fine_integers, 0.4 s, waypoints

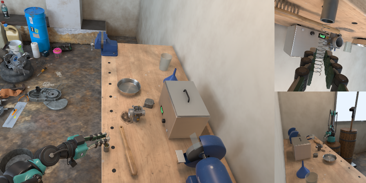R 537 259 111, 81 50 -31, -53 85 0, 16. Camera 513 -301 903, 18 73 -66, 98 -12 13
53713,25866,11136,-5204,18300,3853,1592

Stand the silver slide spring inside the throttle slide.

53745,25963,9090,-5203,18333,3835,1019
